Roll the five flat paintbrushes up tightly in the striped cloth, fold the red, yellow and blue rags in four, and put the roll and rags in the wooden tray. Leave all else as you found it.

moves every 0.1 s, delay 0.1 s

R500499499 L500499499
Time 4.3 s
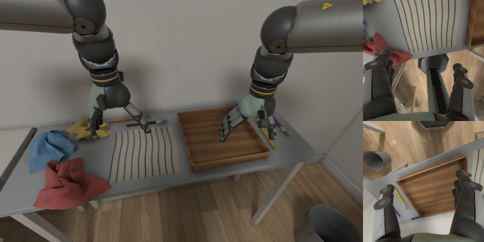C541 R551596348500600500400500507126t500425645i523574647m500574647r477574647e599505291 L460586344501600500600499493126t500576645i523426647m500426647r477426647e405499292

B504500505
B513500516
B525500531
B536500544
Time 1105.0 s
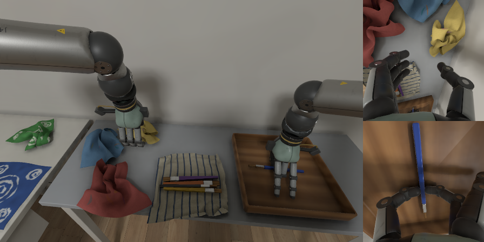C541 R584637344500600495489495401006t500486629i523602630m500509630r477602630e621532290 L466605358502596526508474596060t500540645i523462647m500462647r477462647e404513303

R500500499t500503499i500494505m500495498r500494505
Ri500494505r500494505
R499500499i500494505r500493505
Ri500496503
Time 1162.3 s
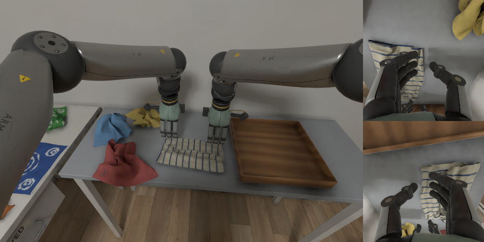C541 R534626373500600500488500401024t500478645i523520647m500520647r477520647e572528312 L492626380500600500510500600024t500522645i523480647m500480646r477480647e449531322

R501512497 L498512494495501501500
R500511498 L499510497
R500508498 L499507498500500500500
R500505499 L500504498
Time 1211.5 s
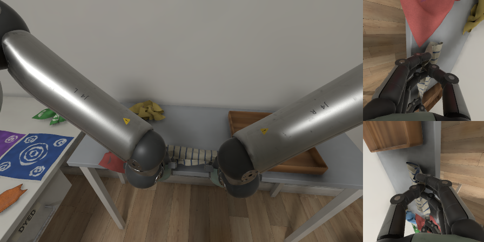C541 R532626340500577564489564424000t500494645i523494644m500510649r477497645e584520307 L489625344510577563501437577000t500509645i523506643m500492649r477506644e434517316

R501492508487499500500 L502490510488501502500
R501493508487499500500 L501493510487500502500
R501494508487500500500 L501493510487500503500
R501495508486500500500 L501494510487501503500
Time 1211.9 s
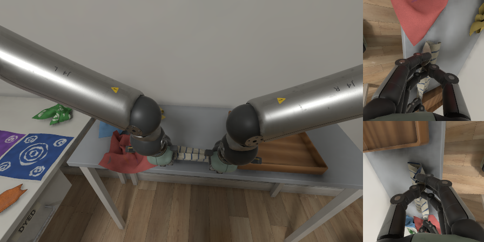C541 R532623344500588548491548413000t500494645i523494643m500510649r477497645e593518303 L490621349508588548504452588000t500509645i523506643m500492649r477506644e424515313

R501495509486499500500 L501494510487501502500
R501496509487499500500 L501495510487500502500
R501497509487500500500 L501495511487500503500
R501497509487500500500e491501504 L501496512487501503500
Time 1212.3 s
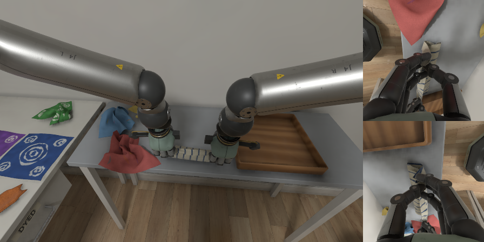C541 R532622348500596530492530405000t500494645i523494643m500511649r477496644e595518302 L490620353505595529506470595000t500508645i523506643m500492649r477506644e423515313

R501498509486500500500e488501505 L501498512487500503500
R501498509486500500500 L501499512487500503500
R501499509487500500500 L501500513487500502500
R501500510487500501500 L501500514487500502500
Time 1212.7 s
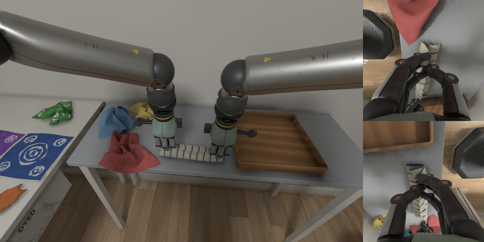C541 R533621352500600509492509401000t500495645i523494643m500511649r477496644e590518304 L490619358502600509508491599000t500508644i523506643m500492650r477506644e429516315

R501501510487500500500 L501501513487500503500
R502502511487500500500 L501503514487500502500
R502503512487500501500 L501505515487500502500
R502506513486500501500 L500509516487500502500
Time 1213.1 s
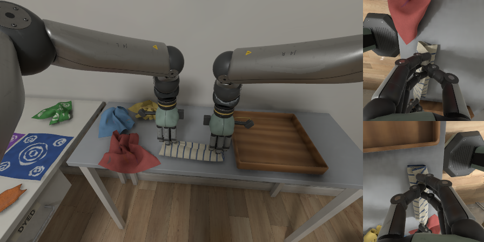C541 R533622356499599489492489401000t500495645i523494643m500511649r477496644e581522308 L491620364499599489508511599000t500508644i523506643m500492650r477505644e441520318

R502508513487501501500 L501511516489500502500
R501509512492501501500 L501511514492499501500e542521501
R501507509496500500500 L501510510496499500500e529516500
R501504504 L500507504499500500500e517511500
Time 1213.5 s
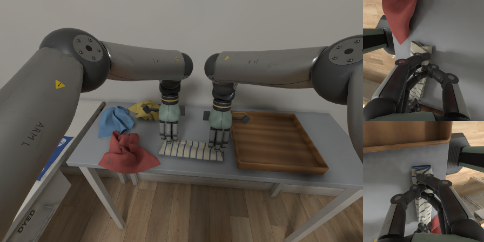C541 R533625361497596474492473404000t500495645i523494643m500511649r477496644e566529312 L491625370498596473507527596000t500508644i523506643m500492650r477505644e460529320

R500502502499500500500 L499504501e511507500
R500502500 L498501500500500501500e507505500
hold
L500500499500500500500
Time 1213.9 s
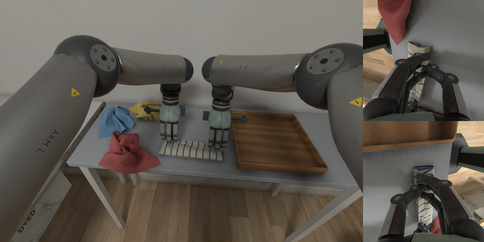C541 R533627363497596472493472404000t500495645i523494643m500511649r477496644e561532313 L492627371498596472507528596000t500508644i523506643m500492650r477505644e464532320

L500500498
hold
hold
R500499499501500500500 L499499499
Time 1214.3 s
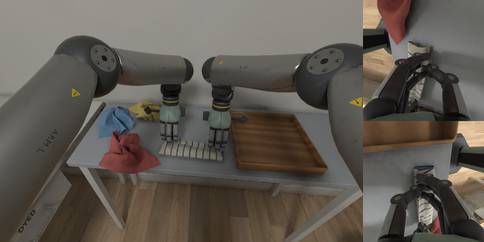C541 R533627363498596472493472404000t500495645i523494643m500511649r477496644e561532313 L492627371498596472508528596000t500508644i523506643m500492650r477505644e464532320

R501500499 L499500500501500500500
R501501500502500500500 L499501500502500499500
R501501501503500501500 L499502501503500498500
R500501502503500501500 L500502502504499498500e493506503
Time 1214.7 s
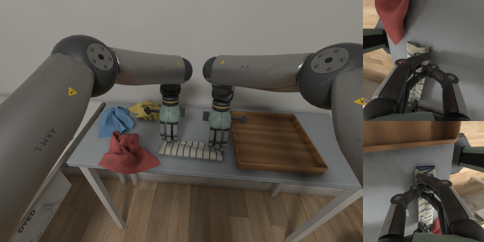C541 R533628364497597474493474404000t500495645i523494643m500511649r477496644e562532313 L492628372499597474508526596000t500508644i523506643m500492650r477505644e463532320

R500501503503500501500 L500502502504499498500
R501501503503500501500 L499501502503500498500
R501501502503500501500 L500500502503500499500e496505502
R500501500 L500500500502500499500e498509503
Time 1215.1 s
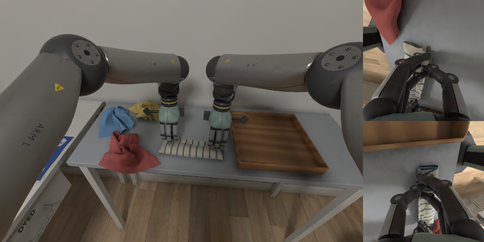C541 R534628366496598478493478403000t500495645i523494643m500511649r477496644e566532313 L492628374501598479508521598000t500508644i523506643m500492650r477505644e458532321

R500500500501500500500 L500500499501500499500e499507502
R500500499501500500500 Le502505501
hold
hold
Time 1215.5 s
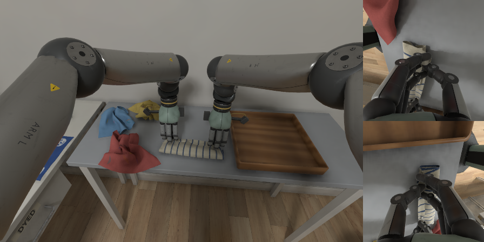C541 R534629366495598480493479402000t500495645i523494643m500511649r477496644e567532313 L492629374502598481508519598000t500508644i523506643m500492650r477505644e456533322

hold
L499500499501500501500
R500499497502500498500t500509495i500503501m500489495r500501500 L500499499503500502500t500491495i500497501m500512494r500498500
R500499496503501496500t500498498i500513503m500497497r500511502 L500498498504500503500t500501498i500487503m500502496r500488502
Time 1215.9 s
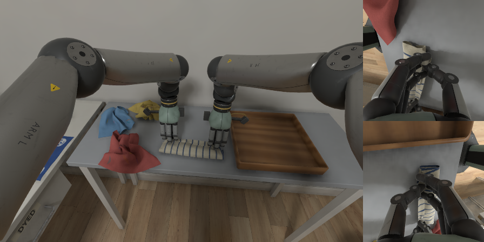C541 R534629366496598480493480402000t500495645i523494644m500511649r477496644e567532313 L492629374501598481508518598000t500508644i523506643m500492650r477505644e456533322

R500499498504501497500t500487500i500521503m500506498r500521503 L500499499505500502500t500511500i500478503m500492497r500482502
R500499502505500499500t500484500i500517501m500509498r500521502 L500500502505500501500t500514501i500482502m500489498r500482502
R501500505507500499500t500484501i500516501r500515501 L500501504506500500500t500513501i500484501m500488499r500484501
R501501506508500499500t500491501 L501501505509500499500t500507501m500493500r500490501
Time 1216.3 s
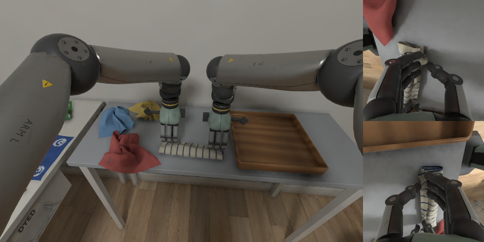C541 R534628367499599487492487401015t500484644i523512646m500517647r477515647e570530313 L492629375499599489507512599015t500517644i523487646m500484647r477488646e454531322

R500501506509500499500 L500501506510500499500
R500501507510500499500t500499500 L500501506509501499500
R501502507511500499500 L500503505509501499500
R501503506511500499500 L501504505509500499500
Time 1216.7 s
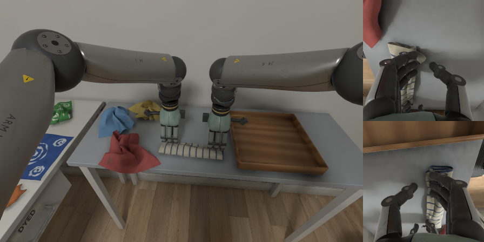C541 R534629371500600501492501400024t500478645i523520647m500520646r477520647e574529312 L492630379500600502508498600024t500522645i523480647m500480647r477480647e448530322

R500503505510499499500 L501503504509500499500
R500503504508499499500 L501503503508500499500
R500503503506500500500 L500501503506500499500
R500502503505500500500 L500500503504500499500
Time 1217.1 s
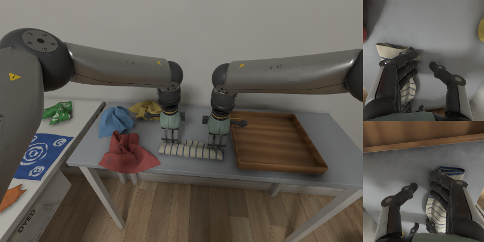C541 R534631373502599514492514401024t500478645i523520647m500520646r477520647e579529311 L492632381501599515508485599024t500522645i523480647m500480647r477480647e443530322

R501498504 L501496504503500500500
R501493505 L501492505
R501485505 L500485505
R500479503 L500479503
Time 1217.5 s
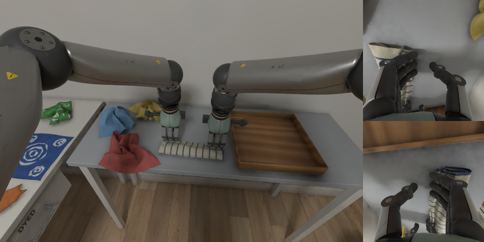C541 R534630376501598517492517402024t500478645i523520647m500520646r477520647e579528311 L493630384501598518508482598024t500522645i523480647m500480647r477480647e443529321

R499474501 L500474501
R500475499 L500474499
R500483499 L500483499
hold
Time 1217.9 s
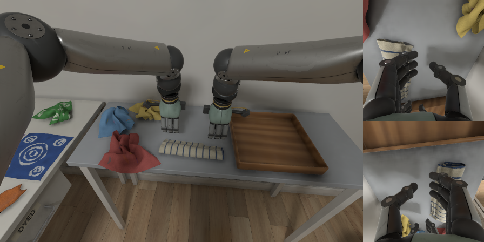C541 R534620377501598517492518402024t500478645i523520647m500520646r477520647e579524309 L493619385501598518508482598024t500522645i523480647m500480647r477480647e443524320

R500499499
hold
Rt500498500i500501500m500502500r500502500 L499499498t500502500i500498500m500498500r500498500
R500498496501500500500t500495500i500505500m500505500r500505500 L499498495501500499500t500505500i500495500m500495500r500494500
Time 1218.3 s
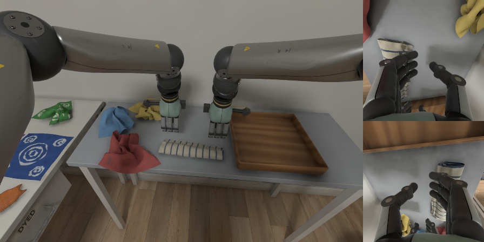C541 R534619377501599517492517402024t500478645i523520647m500520646r477520647e579523308 L493620384501598518508482598024t500522645i523480647m500480647r477480647e443523319

R499498492502500500500t500492500i500508500m500508500r500508500 L500498492502500499500t500509500i500492500m500492500r500491500
R498498487504500501500t500489500i500511500m500510500r500510500e510495496 L499498487503499499500t500511500i500490500m500490500r500489500
R498499482505500501500t500488500i500511500m500511500r500511500 L499498481504500498500t500512500i500489500m500489500r500489500
R498498477507500501500t500489500i500511500m500511500r500511500 L499498475506500497500t500511500i500490500m500490500r500490500
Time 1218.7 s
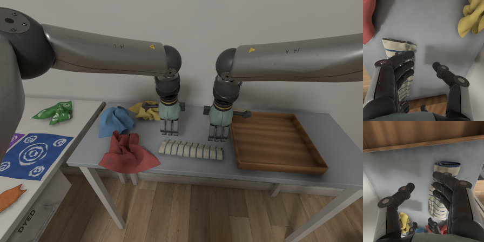C541 R534619373501598521492521403042t500470645i523529647m500529647r477529647e582521307 L492619381502598521507479597042t500531645i523471647m500471647r477470647e439522319

R497498474508500502500m500507500 L499499472507500497500i500493500m500493500
R497498474508500502500i500504500 L499499472507499497500
R497500475508500501500 L499501474507499497500
R497508478509501500500 L498508476509500497500
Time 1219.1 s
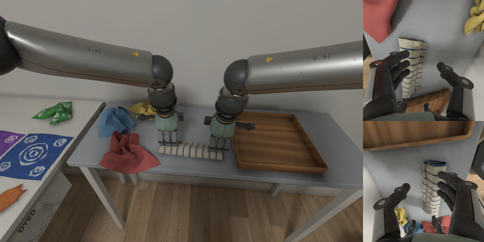C541 R533619363498595532491532406058t500461645i523538647m500537647r477538647e591519304 L492619370506595532505468595058t500539645i523463647m500463647r477463647e429520317

R498515482511501500500 L498514479511500498500
R499518488509500500500 L499518487509500499500e500507503
R500517495506500499500 L500517495506500499500e504508504
R500514498503500499500 L500513498
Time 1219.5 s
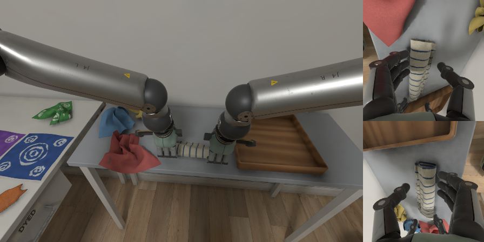C541 R532625357499589545491545411059t500461645i523538647m500537647r477538647e594521304 L492625364508589544504455589059t500540645i523462647m500462647r477462647e424522316

R500509500502500500500 L500507499502500500500
hold
L500500499
hold
